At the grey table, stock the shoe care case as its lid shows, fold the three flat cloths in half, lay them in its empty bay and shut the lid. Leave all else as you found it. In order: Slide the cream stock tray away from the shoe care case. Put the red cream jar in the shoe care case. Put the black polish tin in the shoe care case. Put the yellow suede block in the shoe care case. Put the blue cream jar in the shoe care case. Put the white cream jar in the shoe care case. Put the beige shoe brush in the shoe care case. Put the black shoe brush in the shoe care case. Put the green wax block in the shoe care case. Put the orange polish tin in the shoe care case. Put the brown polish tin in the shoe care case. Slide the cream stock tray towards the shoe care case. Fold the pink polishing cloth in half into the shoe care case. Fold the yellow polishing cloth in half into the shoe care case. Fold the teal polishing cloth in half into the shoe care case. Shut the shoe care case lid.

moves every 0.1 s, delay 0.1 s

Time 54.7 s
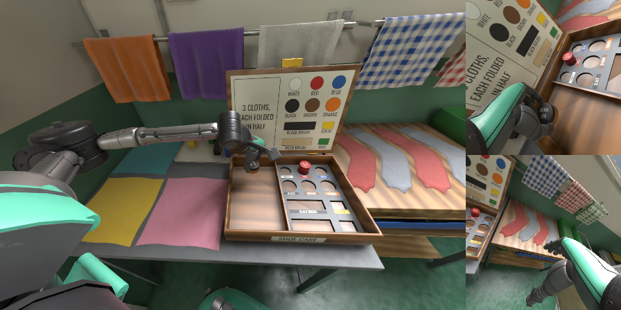C543 R622539265499600499543501590096t515488623i521606624m504606625r487607622l472604602e604511161 L513596342493600505440500420027t515482624i515426625m506455563r490457556l478458551e416548314 E526535

L546504487500494500500e551508514
L543506488500494500500e548508509
L537508489501495500500
L528510493501496500500
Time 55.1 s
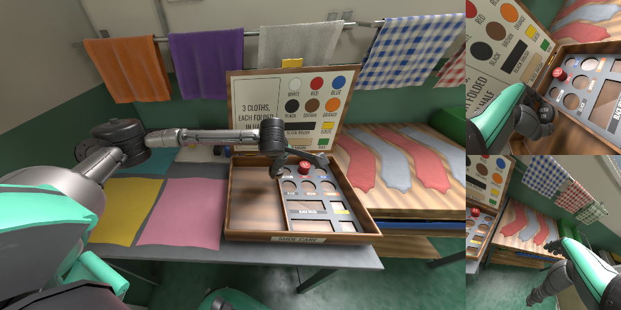C543 R623539265499600499543501590096t515488623i521606624m504606625r487607622l472604602e604511161 L532598337492600504448499415027t515482624i515426625m506455563r490457556l478458551e437552320 E526535

L519512497500497499500
L513516499500498499500
L509520500
L505520501
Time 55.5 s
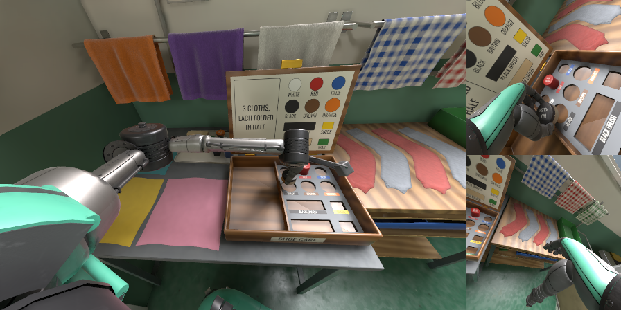C543 R623539265499600499543501590096t515488623i521606624m504606625r487607622l472604602e604511161 L542604335492600504452500412027t515482624i515426625m506455563r490457556l478458551e448555320 E526535

L503515502
L501509501
hold
hold
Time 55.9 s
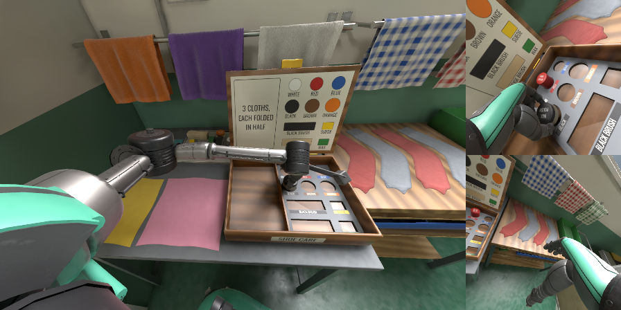C543 R623539265499600499543501590096t515488623i521606624m504606625r487607622l472604602e604511161 L543610335492600504452500412027t515482624i515426625m506455563r490457556l478458551e450558319 E526535

hold
L500500500
L500502500
L501504500
L501505500
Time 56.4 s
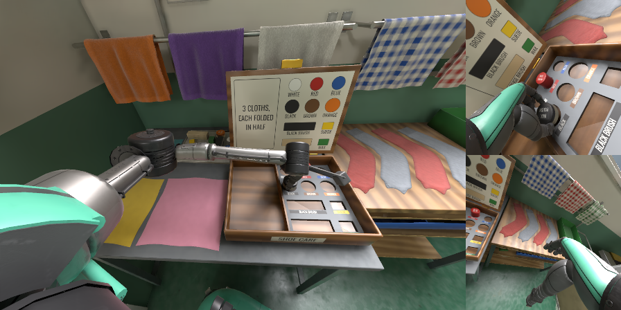C543 R623539265499600499543501590096t515488623i521606624m504606625r487607622l472604602e604511161 L543611335493600504452500412027t515482624i515426625m506455563r490457556l478458551e450559319 E526535

L501505500
L500505500
L500505500
L500505500e501499501
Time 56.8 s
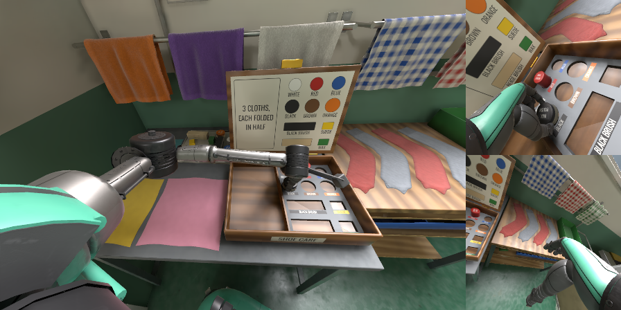C543 R623539265499600499543501590096t515488623i521606624m504606625r487607622l472604602e604511161 L544613336492600504452500412027t515482624i515426625m506455563r490457556l478458551e450560319 E526535

L500504500
L500504500
R500500500 L500500500
Lt503479495
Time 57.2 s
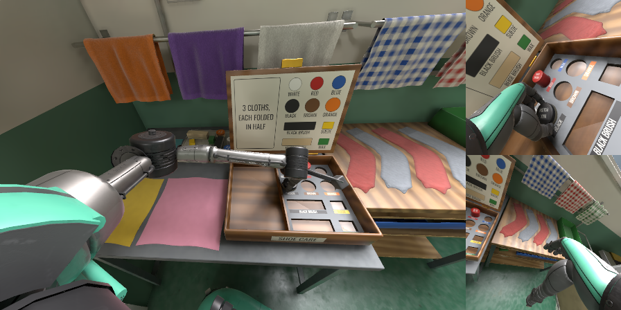C543 R622539265499600499543501590096t515488623i521606624m504606625r487607622l472604602e604511161 L544614336493600505452501412027t515482624i515426625m506455563r490457556l478458551e450559319 E526535

L500500500
hold
hold
hold
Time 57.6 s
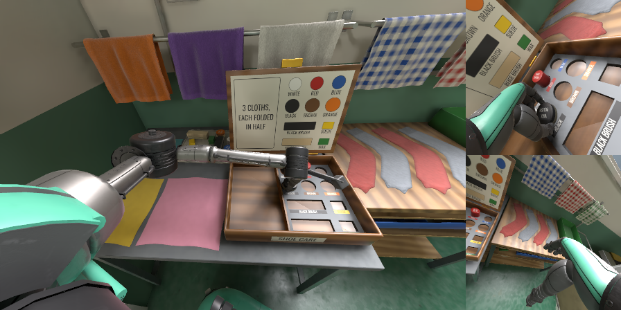C543 R622539265499600499543501590096t515488623i521606624m504606625r487607622l472604602e604511161 L544614335493600504452500412027t516482624i515426625m506455563r490457556l478458551e450559319 E526535

Lt501484497i502515497
Lt500495499i500505499
Lt500501500i500499500
Lt500501500i500499500
Lt500501500i500498500
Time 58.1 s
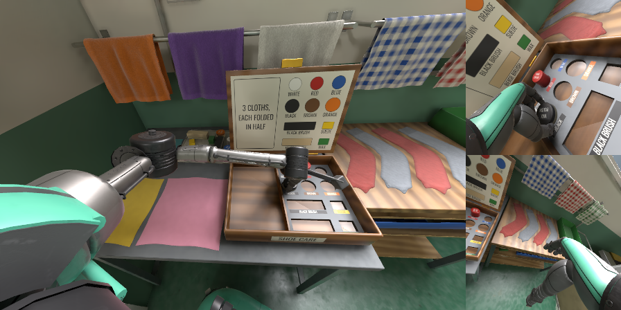C543 R622539265499600499543501590096t515488623i521606624m504606625r487607622l472604602e604511161 L544614335493600504452500412028t516484624i515425625m506455563r490457556l478458551e450559319 E526535

Lt500502500i500497500
Lt500505500i500494500m500500502r500501501l500501501
Lt500504500i501493500m500501506r500501502l500500503
Li500494500m500500506r500502506l500501503
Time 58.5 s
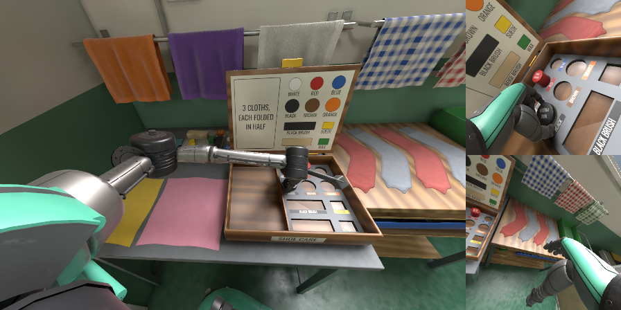C543 R622539265499600499543501590096t515488623i521606624m504606625r487607622l472604602e604511161 L544614335493600504452500412033t516486624i515422625m506455563r490457556l478459551e450559319 E526535

Lt499500500i500495500m500500506r500501504l501503504
Lm500500505r500503504l501502505
Li500499500m500501505r500502504l500500503
Li500501500l500499503
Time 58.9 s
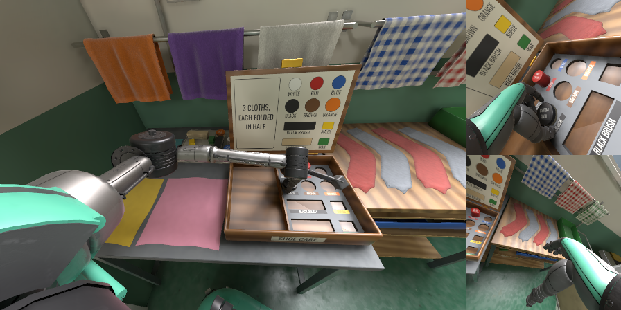C543 R622539265499600499543501590096t515488623i521606624m504606625r487607622l472604602e604511161 L544614335493600504452500412038t515489624i515416625m506456571r490459561l478461556e450559319 E526535

Li500503500l500500502
Lr500499501
L499499500r500499501
L499494499r500499501
L499488498
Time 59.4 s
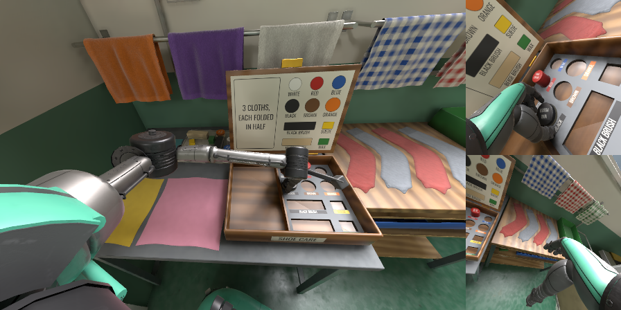C543 R622539265499600499543501590096t515488623i521606624m504606625r487607622l472604602e604511161 L544614335493600504452500412036t515488624i515418625m506457574r490460565l478461559e450559319 E526535

L499482498r500500501l501500500
L499479499
L494479501500504500500t501495500i501505500m500500499r500499500
L487481503501508501500t500498500i500502500m500499500r500499500
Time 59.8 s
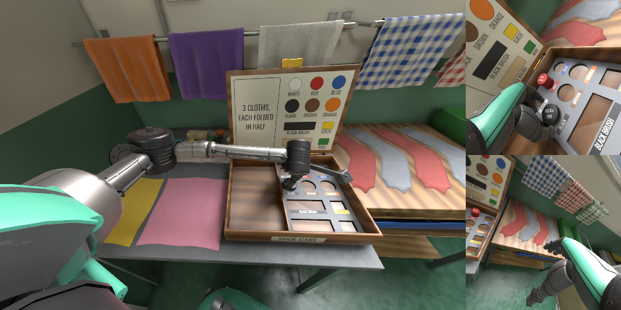C543 R622539265499600499543501590096t515488623i521606624m504606625r487607622l472604602e604511161 L543607335493600504452500412036t515488624i515418625m506457574r490460566l479461559e450557320 E526535

L475482507502511500500t500494500i500506500
L464483510502513500500t500501500i499500500m500500501e454485498
L456486512501513500500t501500500r500501500e447484493
L454490513501513501500t500501500i500499500e446486488
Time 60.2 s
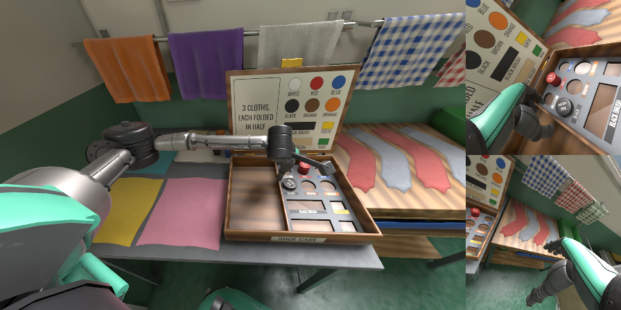C543 R622539265499600499543501590096t515488623i521606624m504606625r487607622l472604602e604511161 L533600338493599508439502421029t515484624i515423625m506456574r490459566l479461559e436552320 E526535

L456494513501511500500e450489484
L459497512501509500500e454491481
L460499512501508500500t500499500e459490479
L460500512501507500500i500501500
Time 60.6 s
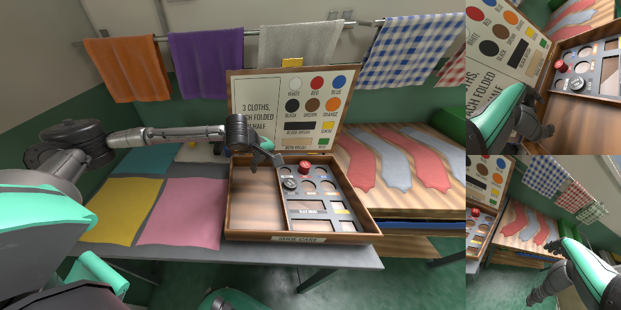C543 R622539265499600499543501590096t515488623i521606624m504606625r487607622l472604602e604511161 L515597343494599511427503432031t515485624i515422625m506456575r490460566l479461559e415547314 E526535

L459500511501506500500t500494500i500506500m500500499
L458500511500506501500t500498500i500501500
L458500512500507501500t500494499i500506499
L458500513501507500500t500501500i500498500
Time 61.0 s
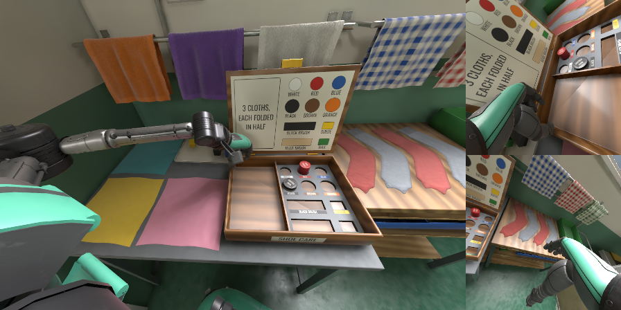C543 R623539265499600499543501590096t515488623i521606624m504606625r487607622l472604602e604511161 L498597348495599513420504440026t515482624i515425625m506456574r490460566l479461559e399543304 E526535

L459500513501506500500
L460500513501506500500i500498501
L462500514501507500500t500501500
L463500515501507500500t500499500
